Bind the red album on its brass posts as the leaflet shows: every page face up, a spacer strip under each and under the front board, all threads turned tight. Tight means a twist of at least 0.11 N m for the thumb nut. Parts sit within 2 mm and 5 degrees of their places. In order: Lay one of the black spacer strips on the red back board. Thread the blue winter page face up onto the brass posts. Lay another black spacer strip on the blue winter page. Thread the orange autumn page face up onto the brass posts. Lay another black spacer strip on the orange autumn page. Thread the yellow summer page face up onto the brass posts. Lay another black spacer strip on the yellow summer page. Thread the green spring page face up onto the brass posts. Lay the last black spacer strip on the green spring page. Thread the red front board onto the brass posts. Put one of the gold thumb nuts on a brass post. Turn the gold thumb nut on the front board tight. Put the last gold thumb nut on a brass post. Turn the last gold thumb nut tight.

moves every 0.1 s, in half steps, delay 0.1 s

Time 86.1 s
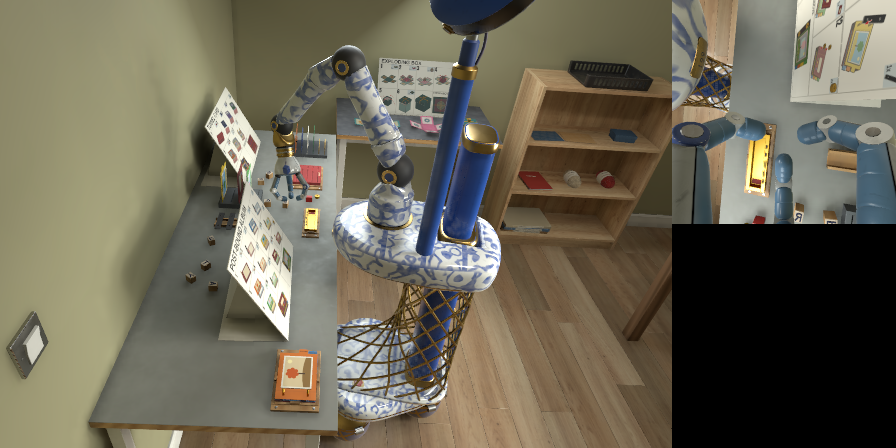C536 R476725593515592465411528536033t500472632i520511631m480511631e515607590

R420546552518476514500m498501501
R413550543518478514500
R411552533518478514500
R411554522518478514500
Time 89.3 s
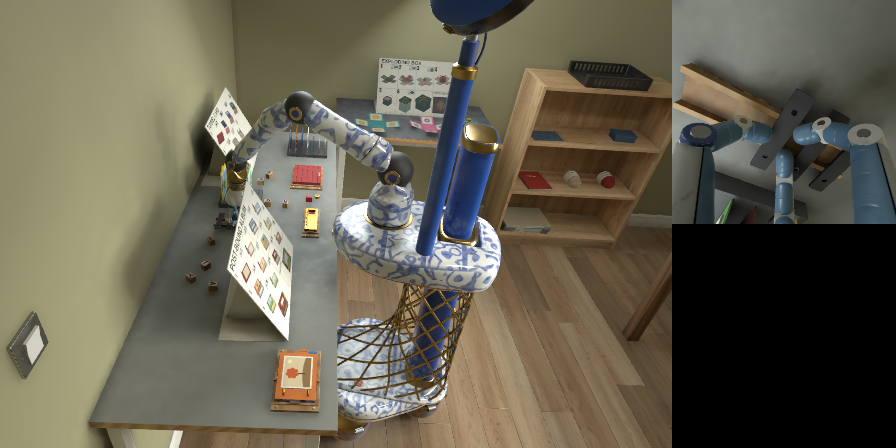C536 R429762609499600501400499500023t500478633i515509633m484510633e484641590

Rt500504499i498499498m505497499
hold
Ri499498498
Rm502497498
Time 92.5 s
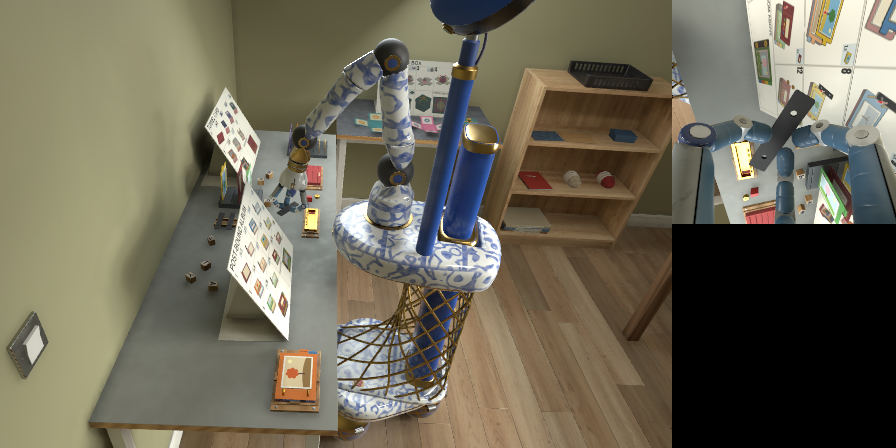C536 R475715564478598498417482552020t500478633i513510632m487509632e542594569

R511506391486520498500
R512508389486520496500
R512512389488520497500
R514516390489522495500
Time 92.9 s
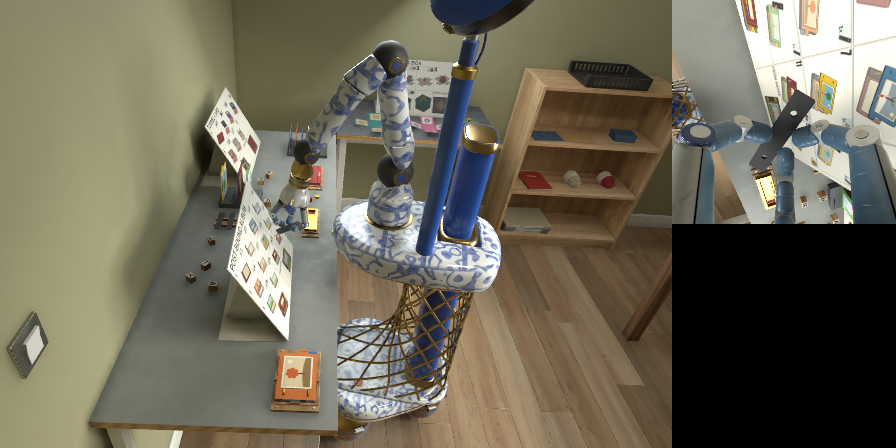C536 R478717541479597493426489566020t500478633i513510632m487509632e541594564

R514516390489522495500
R516518391492522494500
R519520393493520495500
R520522391494520493500e479520434
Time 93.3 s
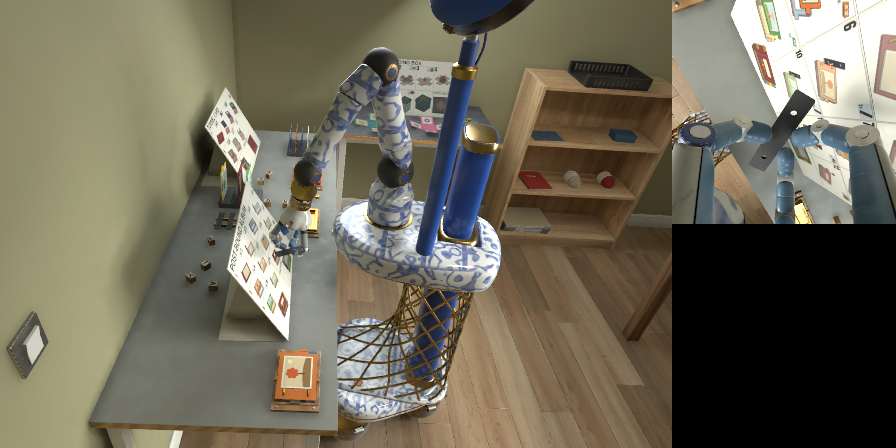C536 R481721517481598490437496578020t500478633i513510632m487509632e535596556

R520522391495522491500e481524428
R520524395497522492500
R520526395499522493500
R518530396499524493500
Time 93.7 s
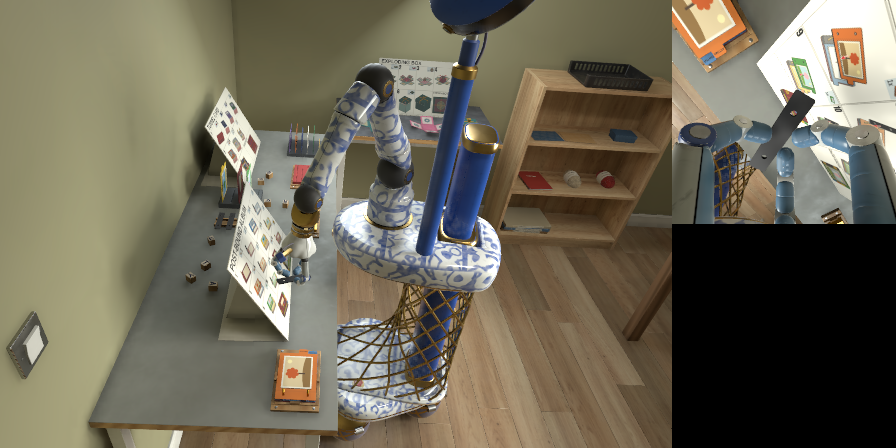C536 R485726494486599491451501587020t500478633i513510632m487509632e531602541

R516532395499524493500
R515534397501524494500
R512538398501524494500
R510540397501524494500
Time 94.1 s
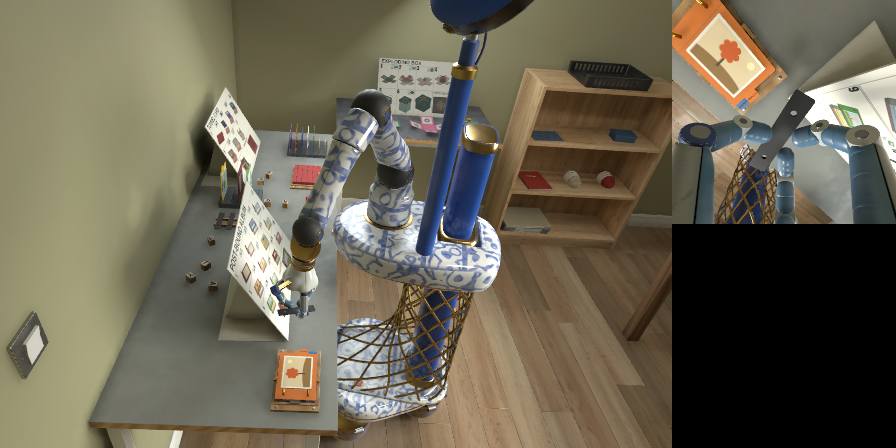C536 R488733471490599494468502595020t500478633i513510632m487509632e529612523

R509542397502524495500
R508544398502524495500
R509544401502524495500
R507540411500522496500
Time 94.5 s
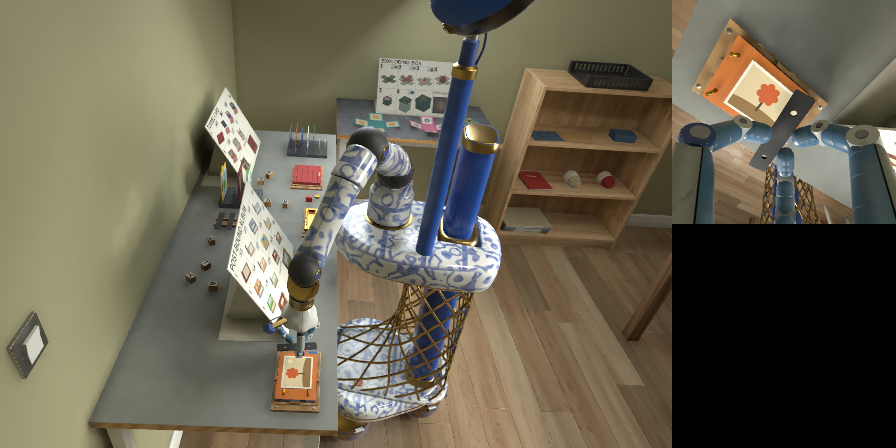C536 R490743449494600499486501599020t500478633i513510632m487509632e528628507

R506536428499520497500
R504526447499514497500
R502516466499508497500
R500508485498504499500
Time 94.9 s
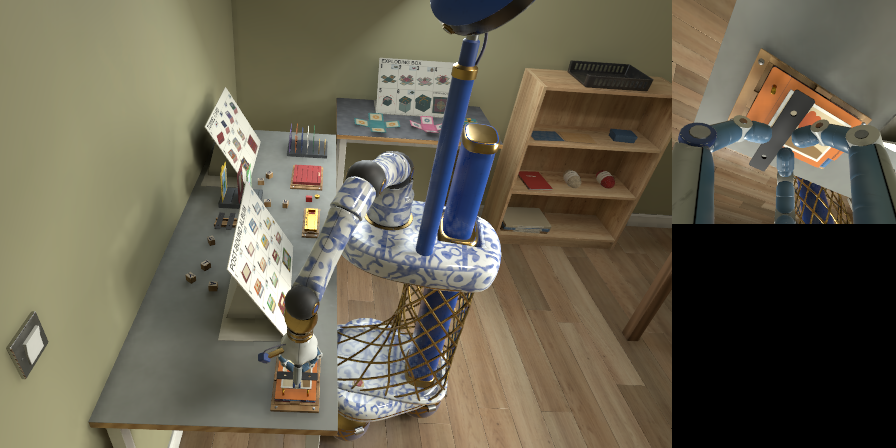C536 R492749435497600500499500600020t500478633i513510632m487509632e528645497

R500502496
hold
hold
R497502492
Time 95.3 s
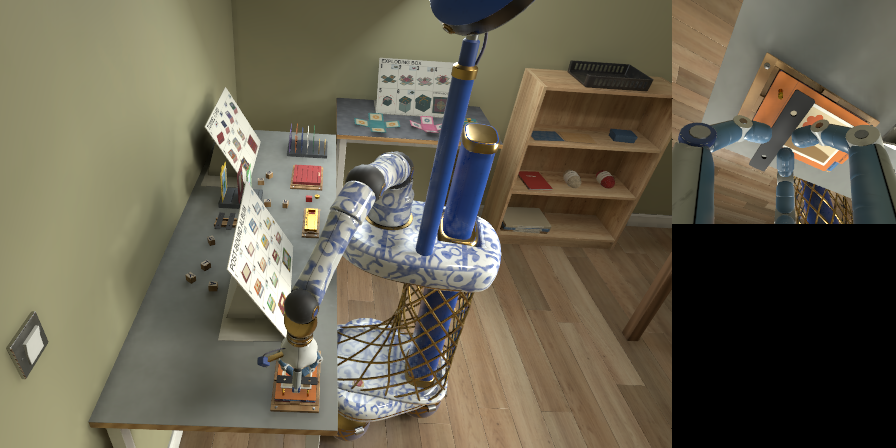C536 R492750433497600500500500600020t500478633i513510632m487509632e528647496

R498506484
R499512482
R500514485
R500514491
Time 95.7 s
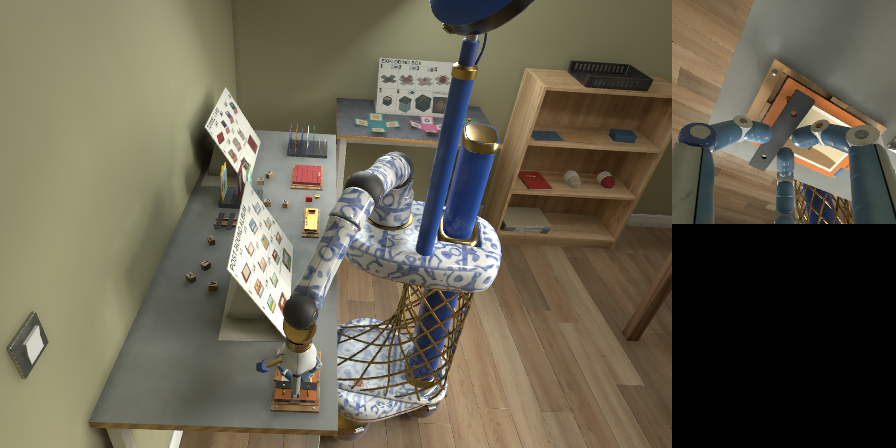C536 R491752430497600500500500600020t500478633i513510632m487509632e527651494

R499514497498500499500
R500514500
R500512500
R500512500
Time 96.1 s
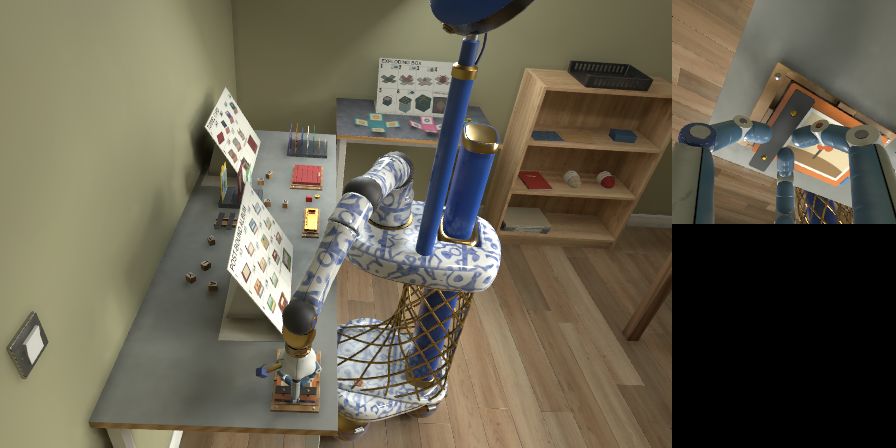C536 R491755429497600499500501600020t500478633i513510632m487509632e527654493

R500510500
R500506500
hold
hold
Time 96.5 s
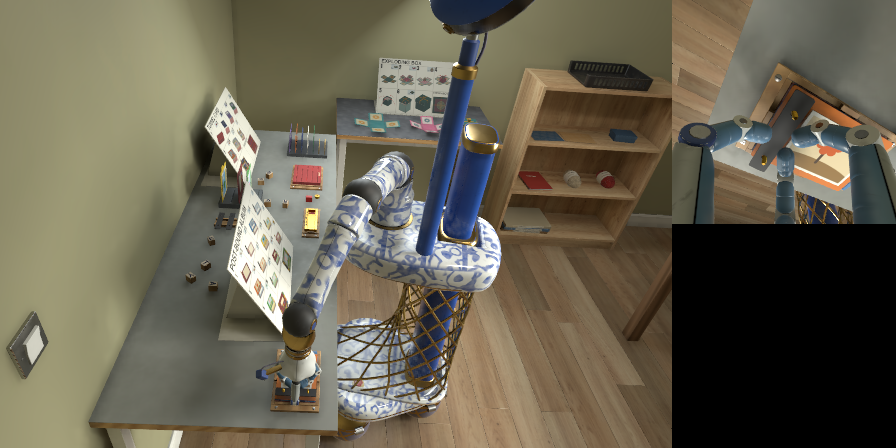C536 R491757429497600499500501600020t500478633i513510632m487510632e527655493

R499502502i500497499m502497498
hold
hold
hold
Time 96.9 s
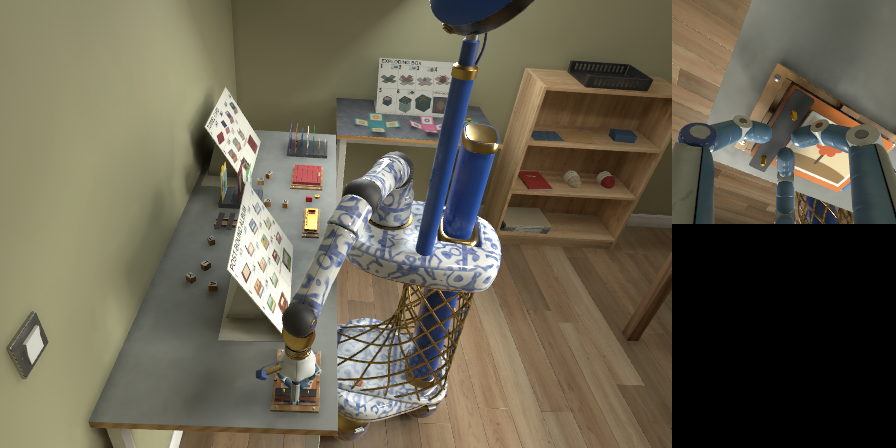C536 R491757429497600499500501600020t500478633i513509632m487509632e527655493

R499500502i499498499m500498499
hold
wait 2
R500502500
R500504500
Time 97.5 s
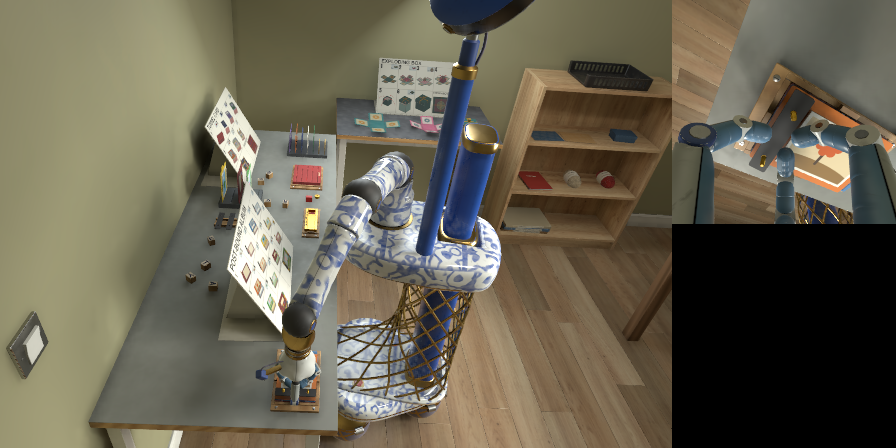C536 R491757430497600499500501600020t500478633i513509631m487509631e526655493

R500506500
R500506500t500503499
Rt500501500i500499500m500499500
R500500500t500499500i501500500m499500500
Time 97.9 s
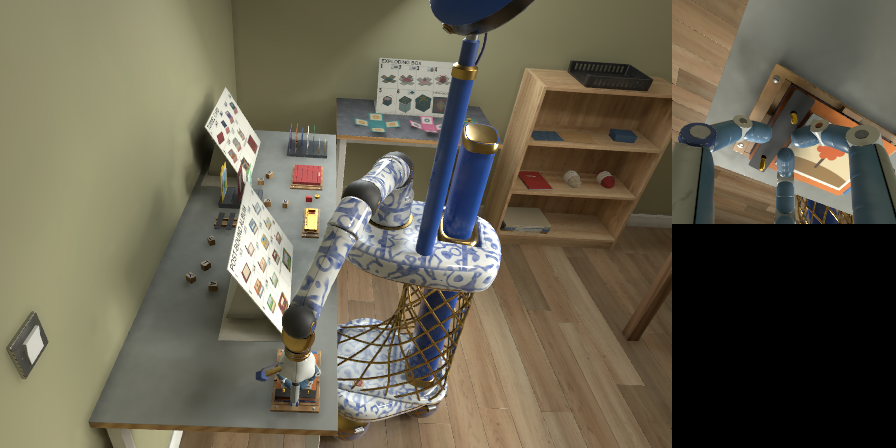C536 R491758429497600499500501600020t500478633i513509631m487509631e526656493

Rt500498500i501501500m499501500
Rt500497500i502502500m498501500
Rt500495500i507503501m493504501
Rt500498499m493503501
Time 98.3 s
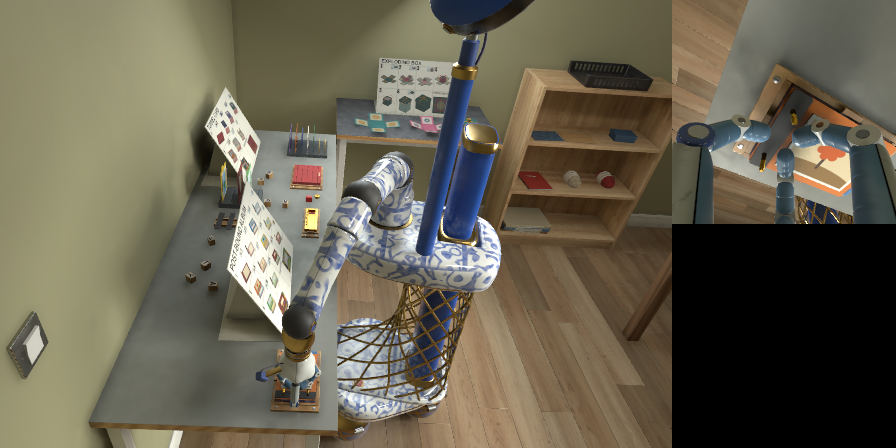C536 R491759429497600499500501600022t500476634i514510631m486510631e526656493

Rt500500499i506502501m494502501
hold
Rt500501500
R500498500m499500500
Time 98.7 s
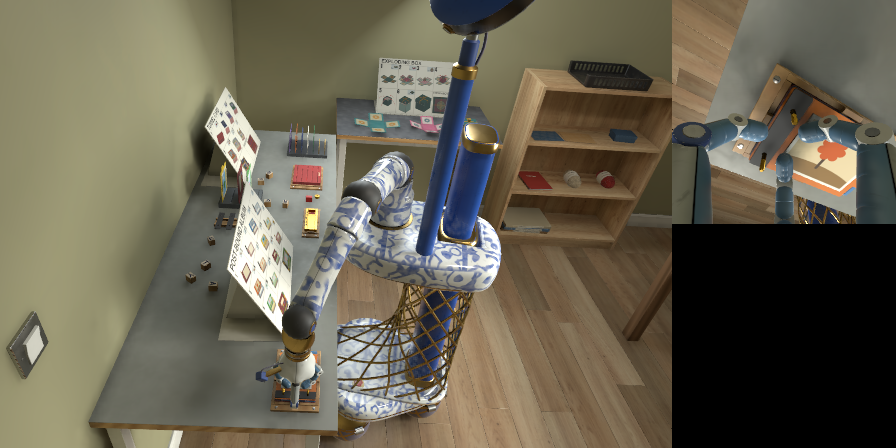C536 R491759429497600499500501600034t500474633i521513633m479513632e526656493

R500490500
R500480500
R501468503
R501464503
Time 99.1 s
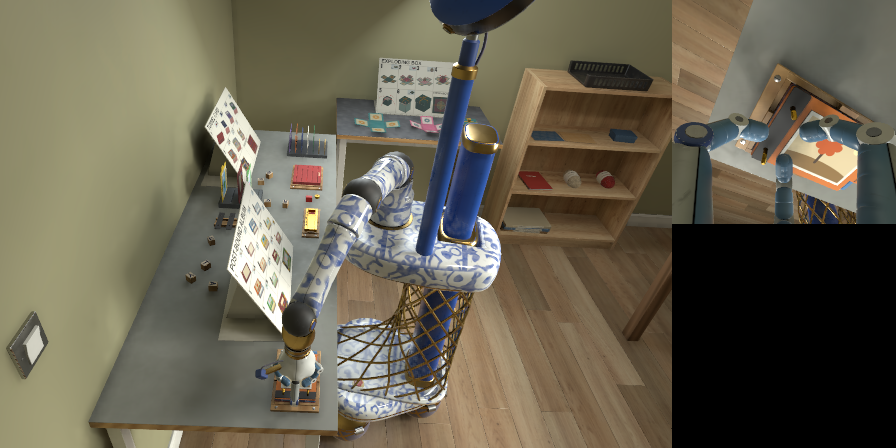C536 R491756429497600499500501600034t500475633i521513633m479513632e527655493

R500468500
R500478500
R500488500
R500496500
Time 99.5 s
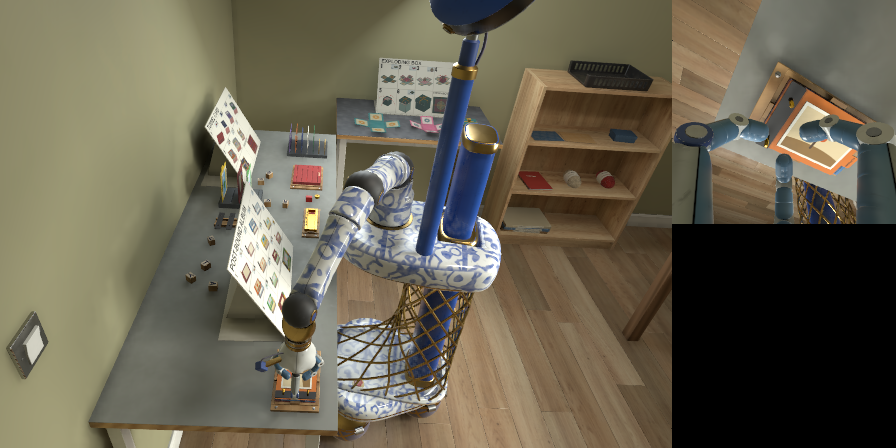C536 R491750429497600499500501600034t500475633i522513633m479513632e527651494

hold
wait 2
Rt500494506i506503506m494503506
Rt500480512i521512514m479512514
Rt500460515i534519515m466519515
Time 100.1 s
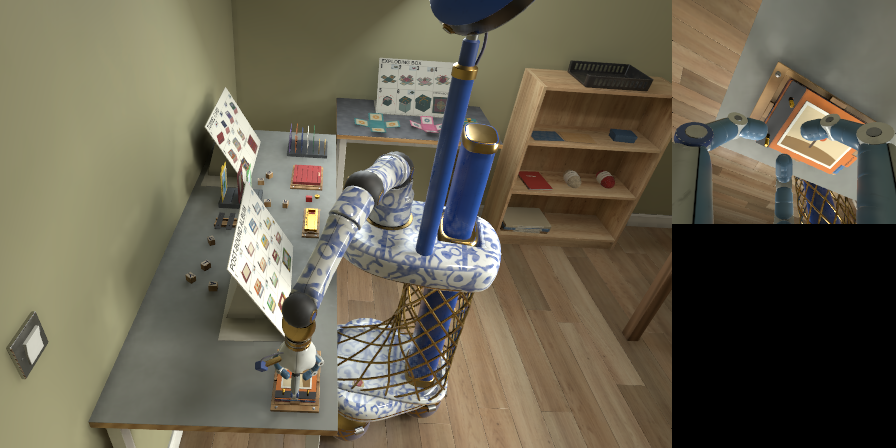C536 R491749429497600499500501600042t500471637i525515637m475514636e527651494

Rt500456508i538522508m462522508
Rt500466501
Rt500481497i517510497m483510497
Rt500492498m492505498
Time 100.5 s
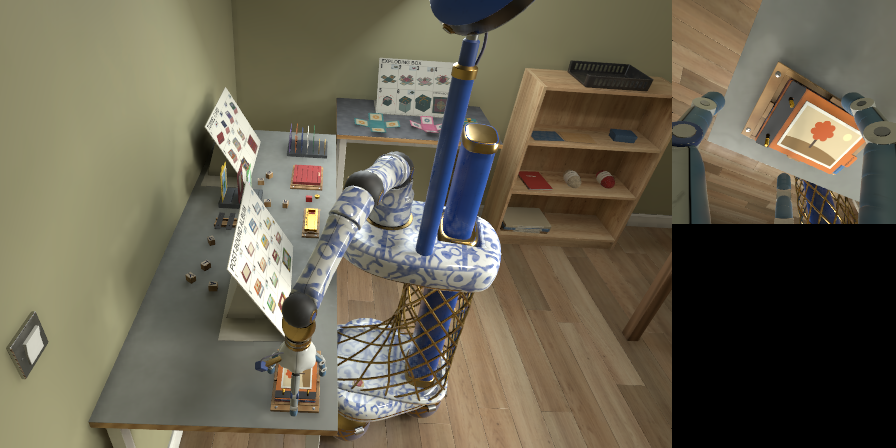C536 R491749429497600499500501600135t500423648i565538648m435537648e527651494

hold
hold
R501488513500496500500t500506500i498498500m503498500
R503476528497492501500t500514500i493495500m508495500
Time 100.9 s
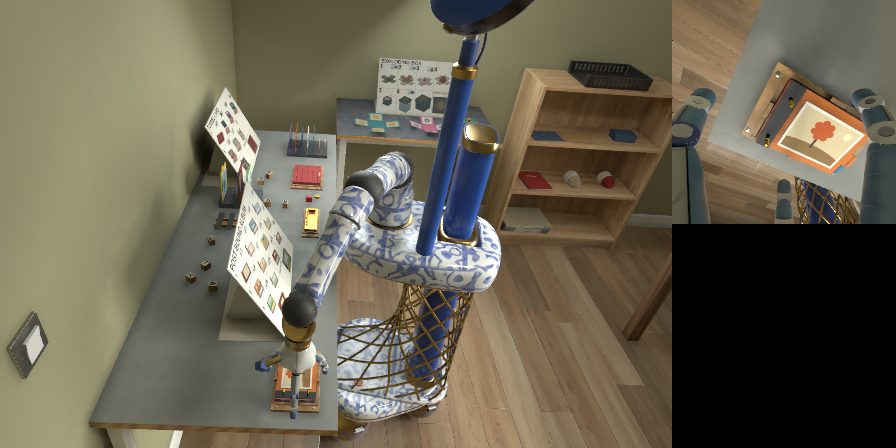C536 R491749430497600499500501600142t500418646i571541647m429541647e527651494

R506460546494486504500i490494500m510494500
R505448563493482506500t500509500i490495500m510495500
R505438579490480507500t500506500i490495500m510495500e505392568
R504436589490478507500i490495500m510494500
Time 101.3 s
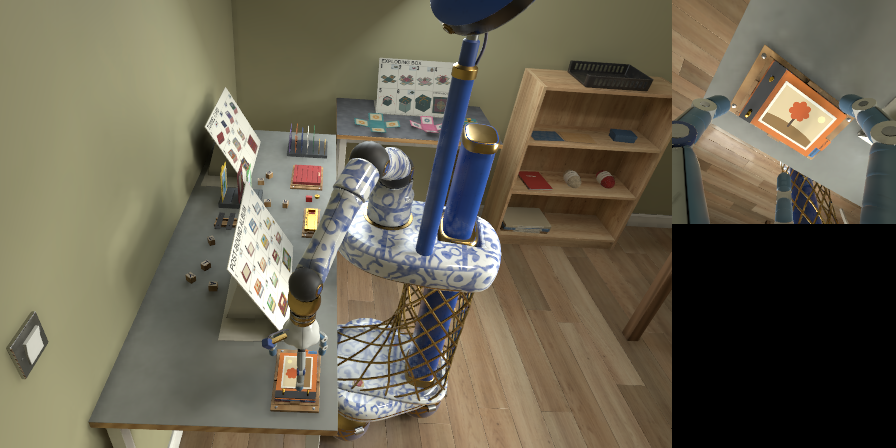C536 R492740441494600494488506599119t500433647i559534647m441534647e529635501

R504438596490476507500t500504500i490494500m509494500
R500440598490476507500t500505500i490494500m509494500
R495444601490478509500t500507500i490494500m510494500
R488450602491480509500t500508500i490494500m510494500
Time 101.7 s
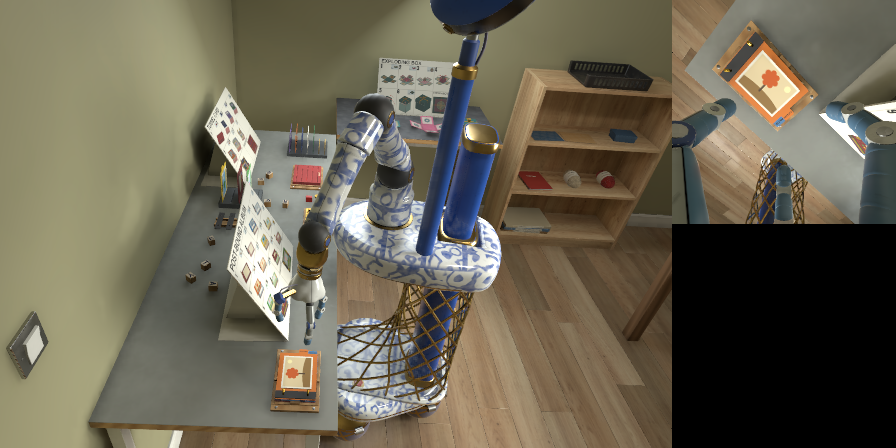C536 R493727461490598483471513595097t500439647i547527647m453527647e531613520

R481456601496480509500t500509500i490494500m510494500
R475460601498480510500t500509500i490494500m510494500
R472462602500480511500t500508500i489494500m511494500
R469464600502482510500t500509500i489494500m511494500
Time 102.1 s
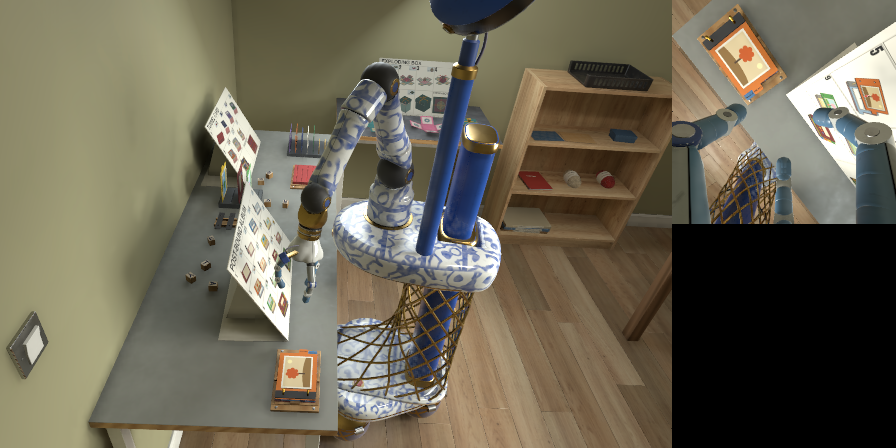C536 R488717483484596477455514588071t500450647i535520647m465520647e534601541

R464466600504484511500t500512500i489494500m511494500
R463468599504486511500t500512500i489493500m511494500
R463466598507486510500t500512500i490494500m510494500
R461466599509486510500t500513500i495497500m506497500
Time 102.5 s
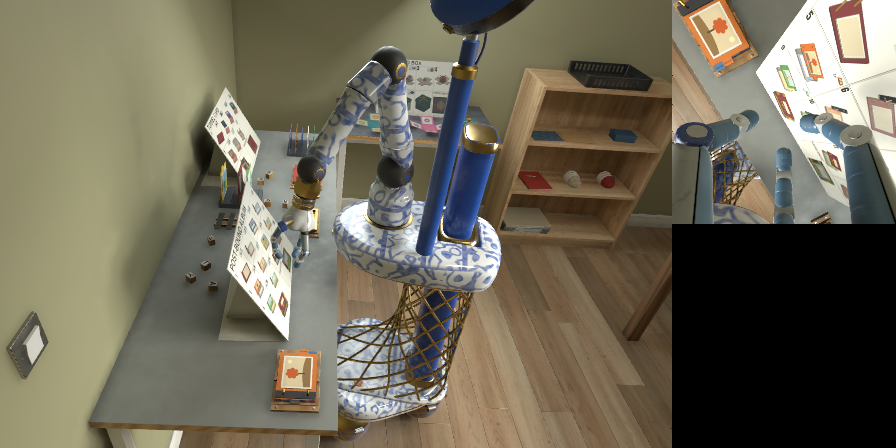C536 R481710505479595477444508583042t500464647i522513647m478513647e540595556

R461464599510486511500t500513500i496498500m504498500
R462462597513488510500t500504500i497498499m503498499
R462460597516488509500t500502498i493496497m506496497
R461458594516490509500t500503500i499500500m501500500
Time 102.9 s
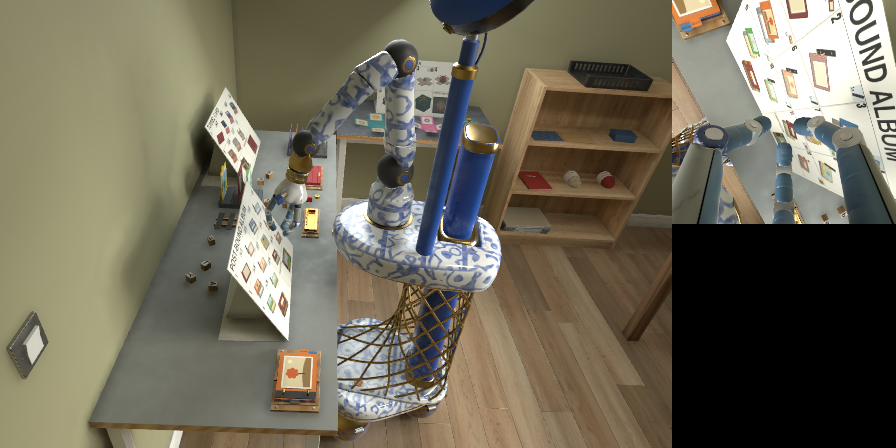C536 R473702527473595482436497576025t500476647i517510647m484510647e548593564

R460458596516490507500t500503499i499499499m501499499
R461460599517490505500t500504499i497498499m503498499
R459462598519490506500t500503499
R457464597519490506500
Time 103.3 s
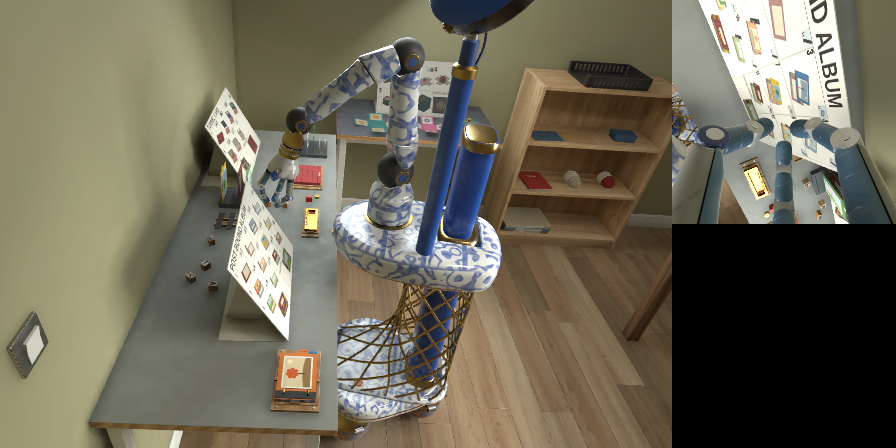C536 R466694546470595489431486571019t500479646i514508645m486508645e553592568

R454470598518490504500
R452478599519488502500t500498502i505503502m496503502
R448488597518488499500t500500501m495503502
R444494596518488499500
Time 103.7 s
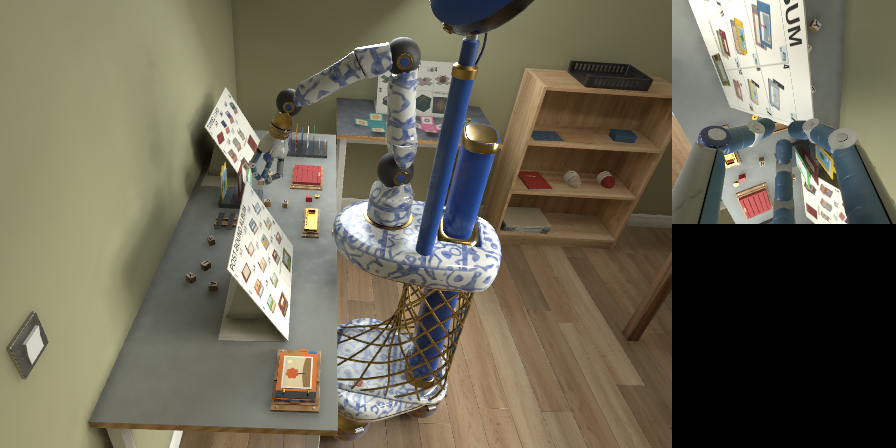C536 R456687570468595500424474560018t500480646i513508646m487508646e550593569

R442502597516488498500t500501500
R440512596515486496500
R439520593513486495500
R440524591511486496500
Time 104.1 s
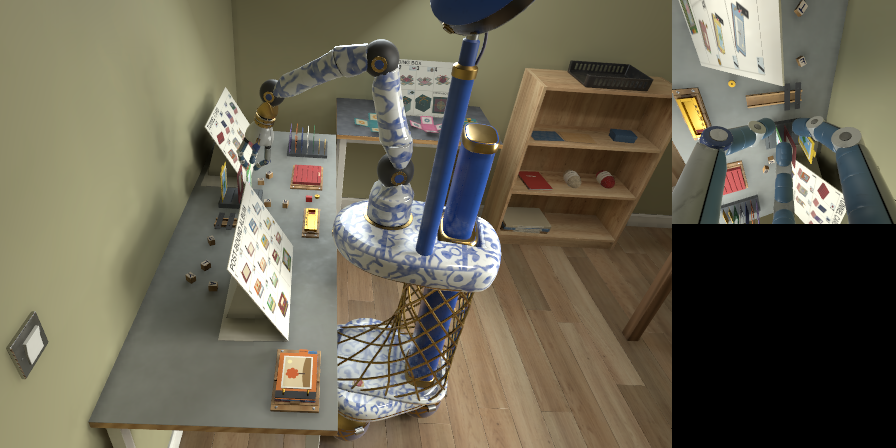C536 R444689591471595508418471549022t500481647i516509647m484509647e536595569

R441528590509484495500
R441532590509484495500
R441538590507482494500
R441540588504482495500
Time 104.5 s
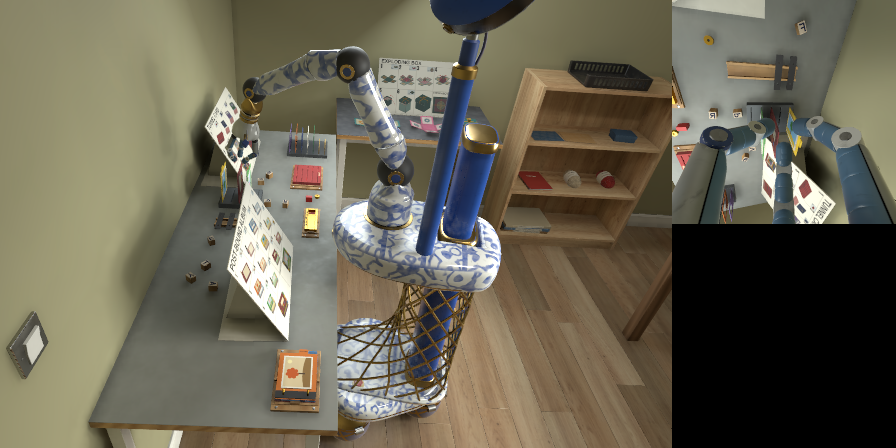C536 R431695611475596510411473537022t500481647i516509647m484509647e518602574

R442544590504480495500
R445546589502480496500
R448550588499478497500
R452552588499478497500
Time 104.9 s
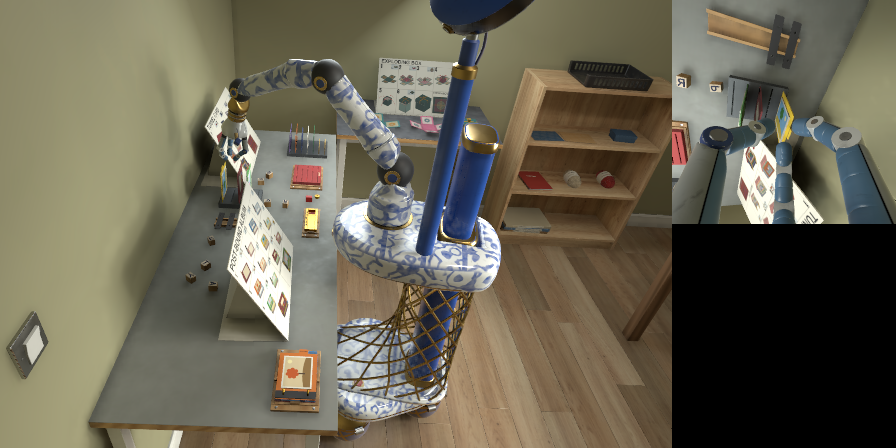C536 R420705630479597508405477523022t500481647i516509647m484509647e502615586

R456556585499478497500
R462556581498480499500
R471552570499482502500
R478544554501486503500
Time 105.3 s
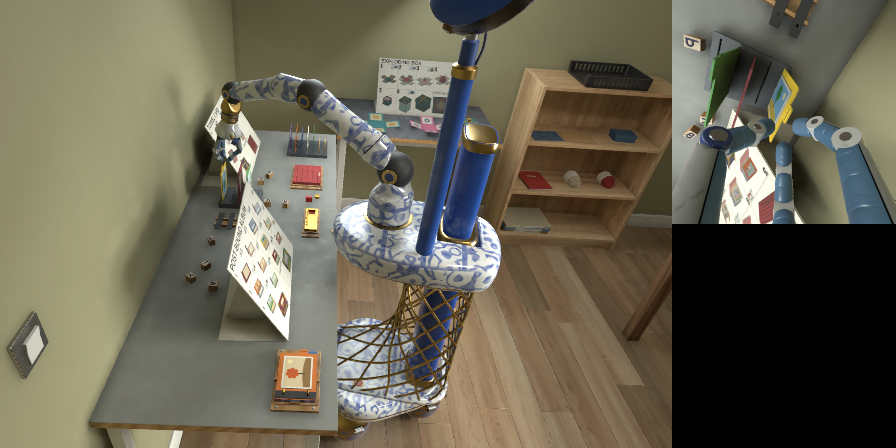C536 R412715647481598504402481509022t500481647i516509647m484509647e491635602

R485532539501490503500
R490524526499492502500
R495512515
hold
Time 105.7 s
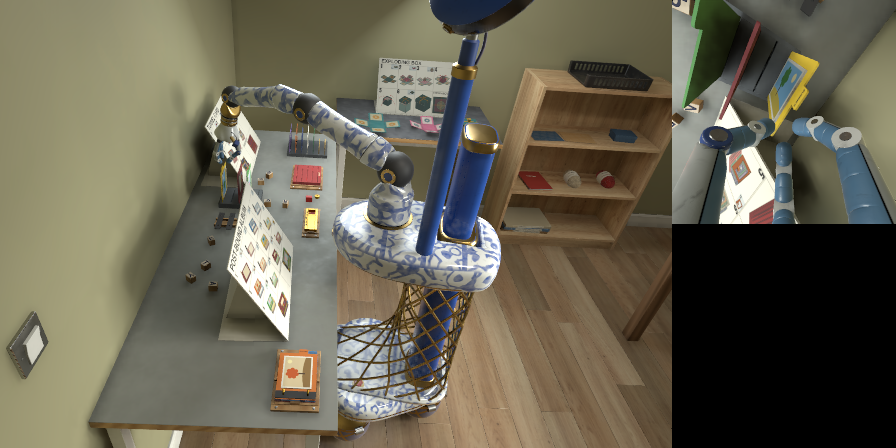C536 R409723656480598502402480501022t500481647i516509647m484509647e488650610

hold
hold
R499514497
R500528496499500502500
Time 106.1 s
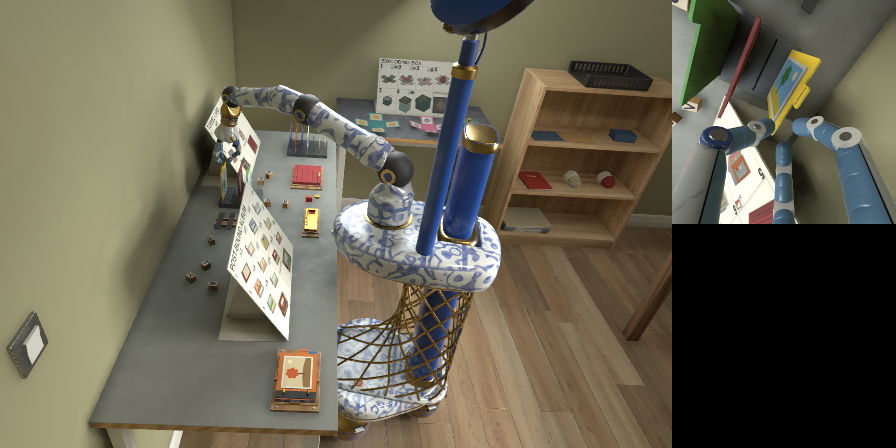C536 R409723656480598502402480500022t500481647i516509647m484509647e488651610

R500532496
R501528498
R498524499
R500520500
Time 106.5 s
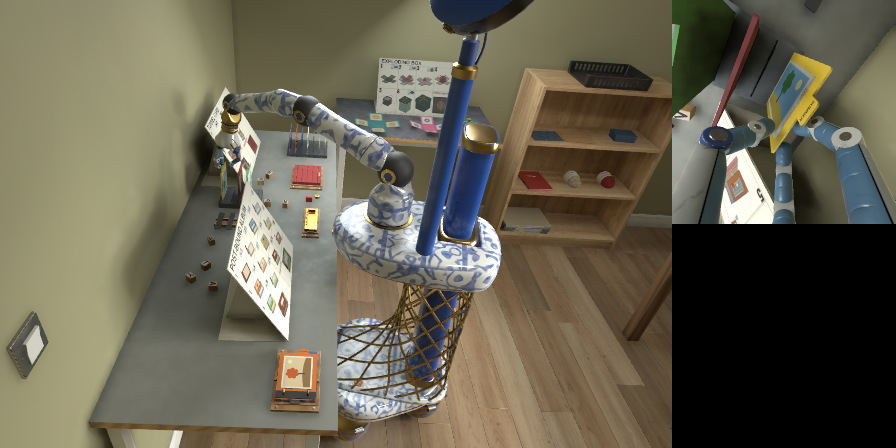C536 R409730656479598502402479500022t500481647i516509647m484509647e488652610

R500510500
hold
R500500500
Rt500503500i498499500m502499500
Rt500505500i496498500m504498500
Rt500505500i496497500
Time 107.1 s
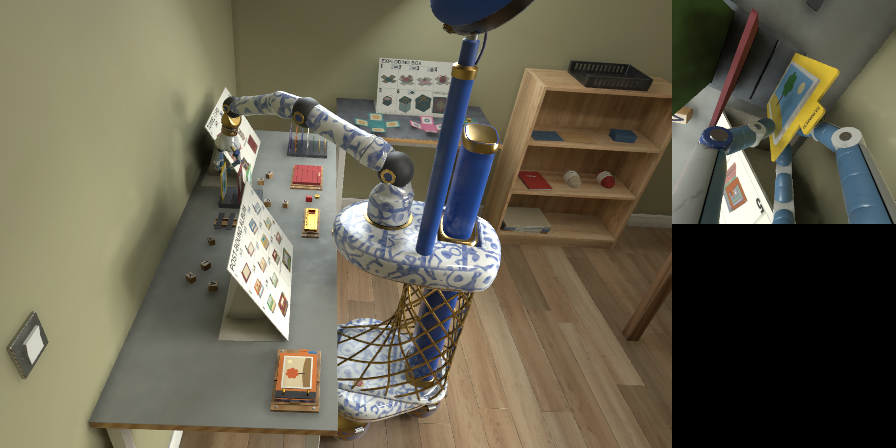C536 R408732656479598502402479500021t500481647i516509647m484509647e487653610

Rt500505500i495497500m505497500
Rt500505500i495497500m504497500
Rt500505500i495497500m505497500
Rt500500499i495497500m505497500
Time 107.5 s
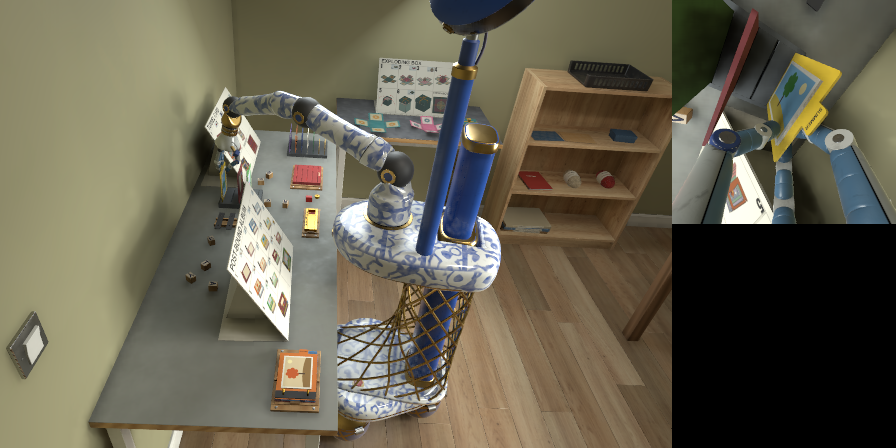C536 R408732656479598502402479500010t500487647i511507647m489507647e488653610

Rt500499499i494496499m506496499
Ri494496499m506496499
Rt500508497i492495495m507495495
Rt500515494i486492490m514492490
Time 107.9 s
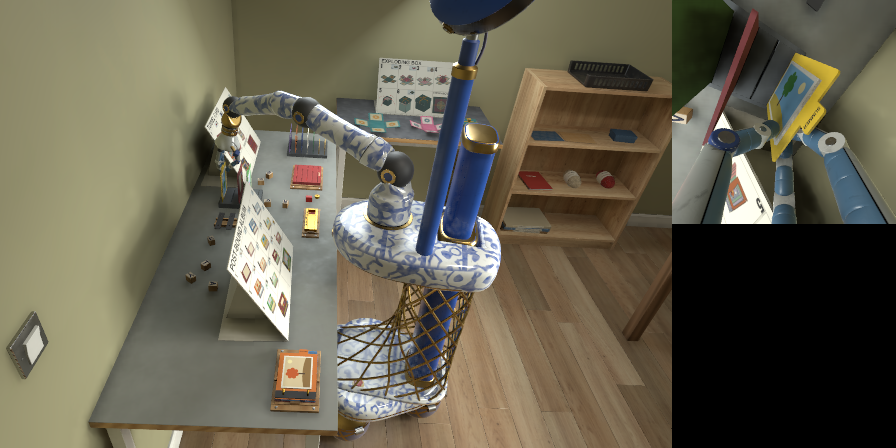C536 R408732656479598502402479500005t500486647i507504648m493505648e488653610

Rt500518491i481489485m518489485
Ri482489486
Rm517489487
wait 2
R500496500
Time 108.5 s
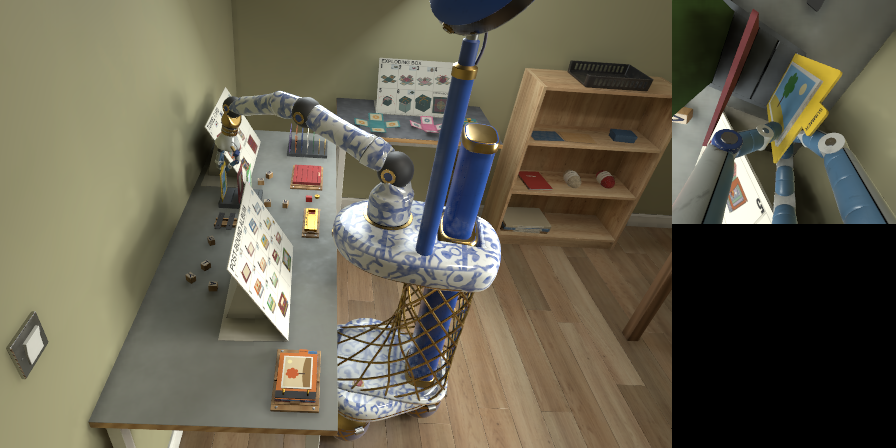C536 R408732656479598502402479500001t500489646i505505646m494505646e487653610

R500492500
R500488500
R500488500
R500488500
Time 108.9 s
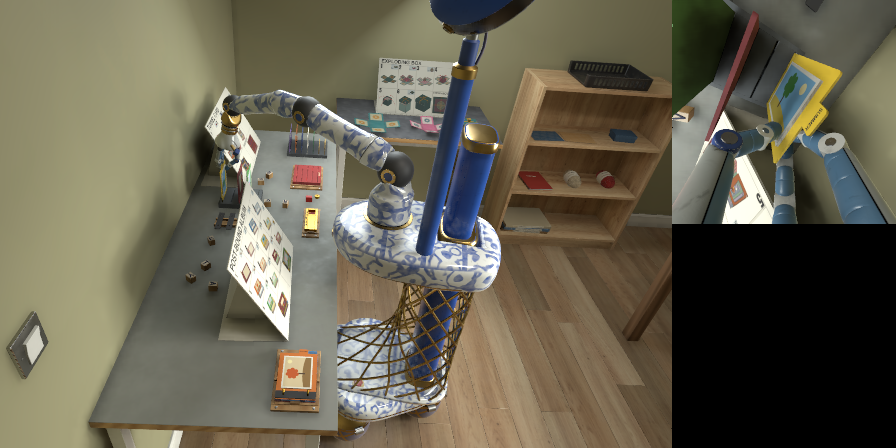C536 R408731656479598502402479500001t500489646i505505646m494505646e488653610

R500488500
R500486500
R500488500
R500492500
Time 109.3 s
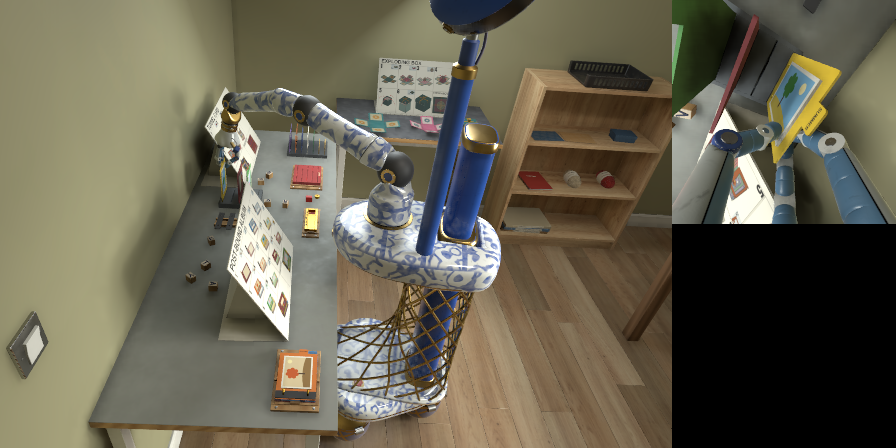C536 R408728656479598502402479501001t500489646i505505646m494505646e488651610

hold
hold
hold
R501486492498500499500t500518490i480487484m520487484
R503472479499502497500t500521488i477485481m523486481
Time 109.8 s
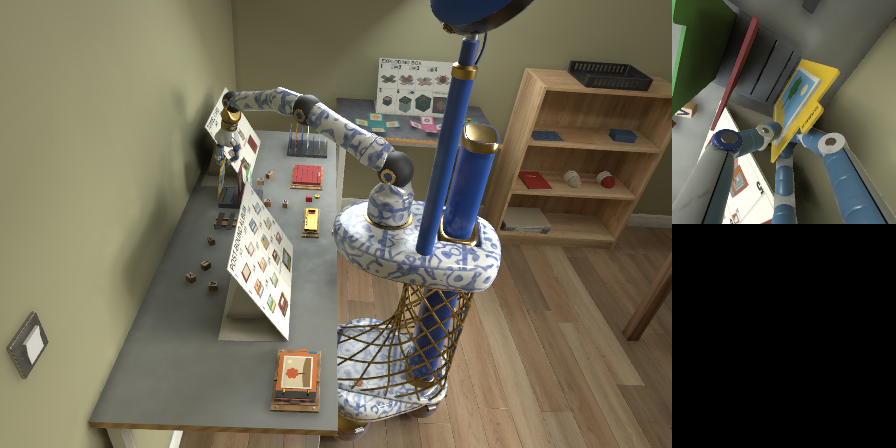C536 R408727656479598502402479501001t500489646i505504646m494504646e488651610

R505466454500504491500t500521487i477485480m524485480
R510464432498504486500
R518464414495506482500t500521487
R530464404496510479500
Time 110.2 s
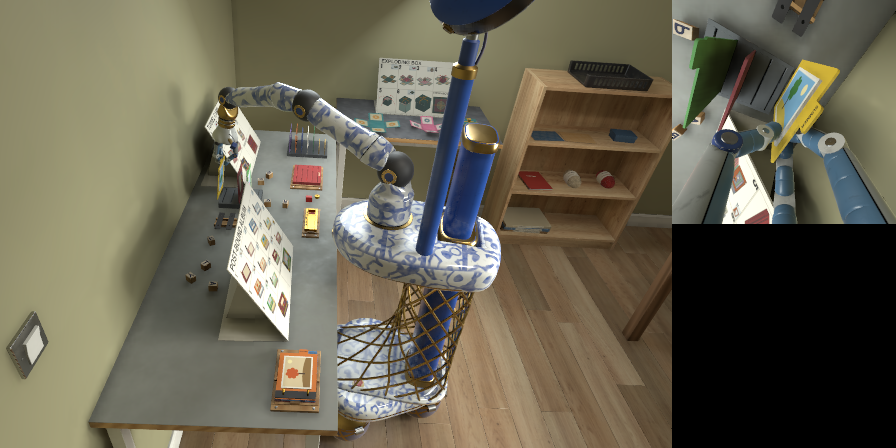C536 R410721646484599501401484503000t500489646i505504646m495504646e488644604

R540464404496510474500
R555464411498510471500
R570466426497510468500
R584466443497512468500
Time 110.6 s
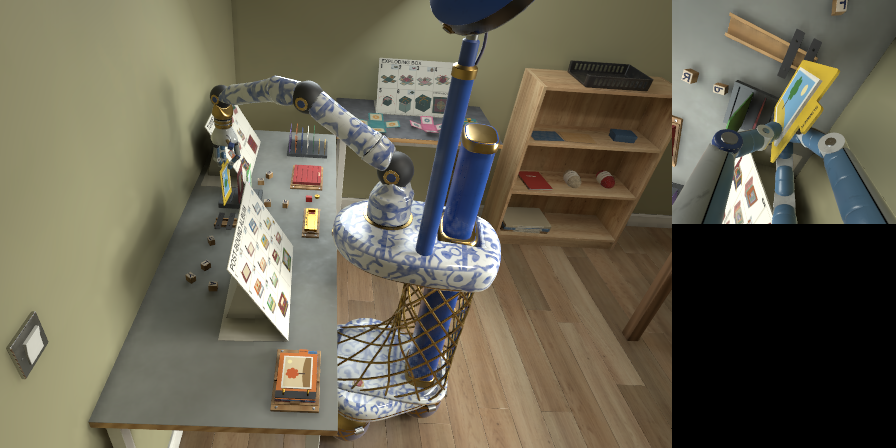C536 R417714629499600499400499509000t500489646i505504646m495504646e489633592

R594468456499512469500
R599470465499512469500
R601472468497514468500
R600476466496514470500
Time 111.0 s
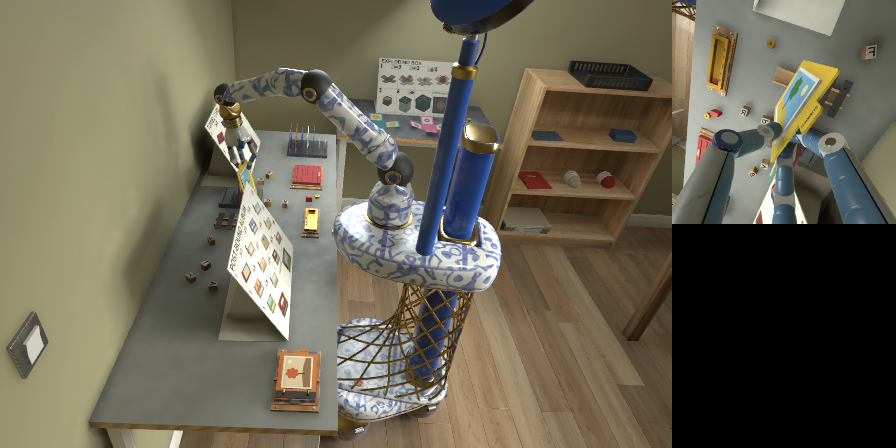C536 R438707616522597497404523519000t500489646i505504646m494504646e495622585

R597480458493516471500
R592484445493518471500
R578490432490520474500
R567496418486522476500i477485480
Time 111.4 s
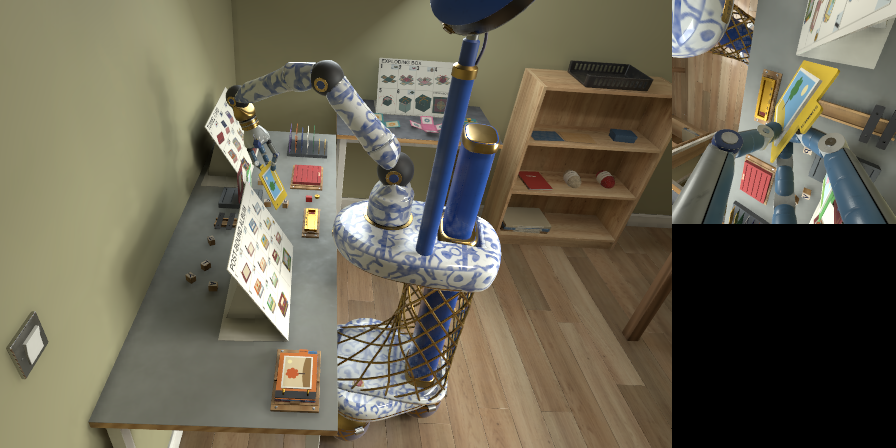C536 R460702606540591489414542529000t500489646i505504646m494504646e502614581

R554502408485524480500
R547508403484524482500
R540510400485524485500
R535512397485526485500e505494478
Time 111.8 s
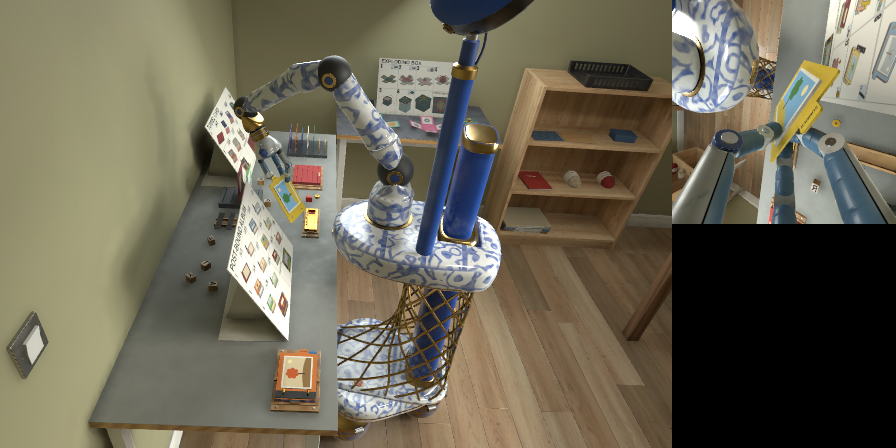C536 R472703586549583473426556537000t500489646i505504646m494504646e507609577

R531514396484526486500
R530516397483526488500
R530518397483526490500
R528520398483526490500
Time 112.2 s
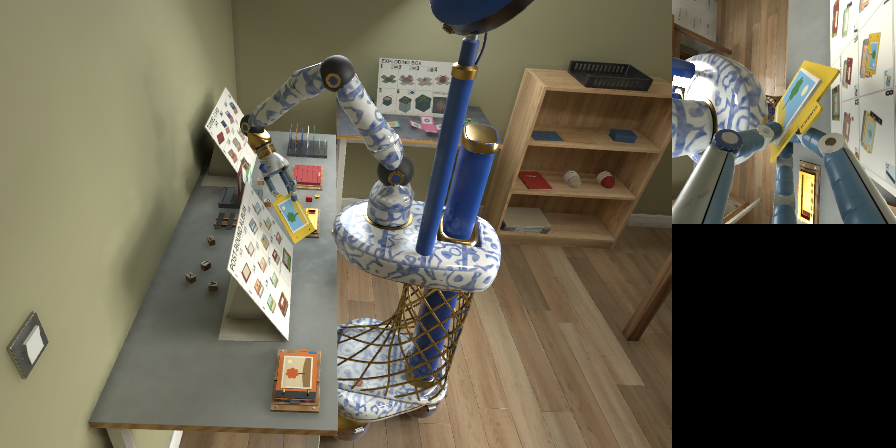C536 R480706562550574455440567543000t500489646i505504646m494504646e509608573

R528522397483528490500
R528524397483528490500
R529524399483526490500
R529526399483526490500
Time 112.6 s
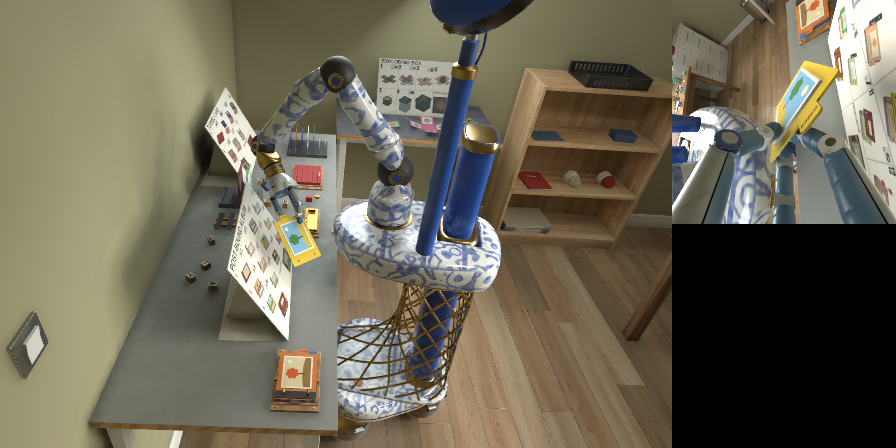C536 R486711539545564437454577545000t500489646i505504646m494504646e509608570

R527530398483528490500
R528532398483528490500
R526534402484526491500
R524538401484526491500
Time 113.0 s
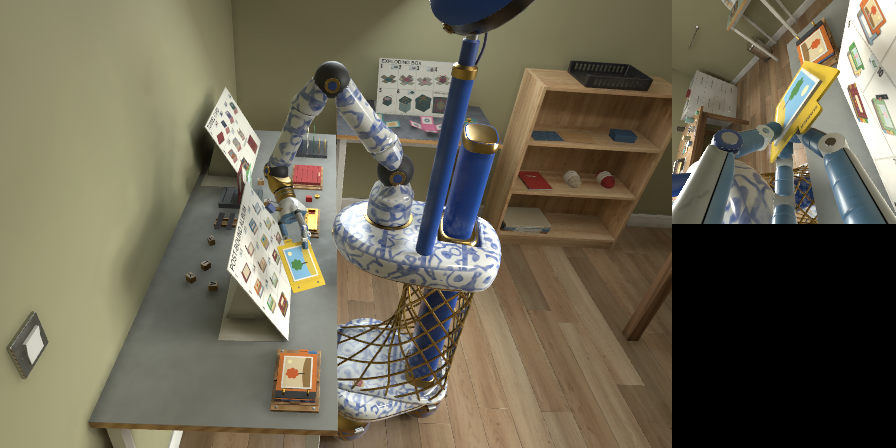C536 R492717516536552422469585542000t500489646i505504646m494504646e504611567

R524542401483526490500e451548472
R521544404483526490500
R519548403484526493500
R516552404484526493500
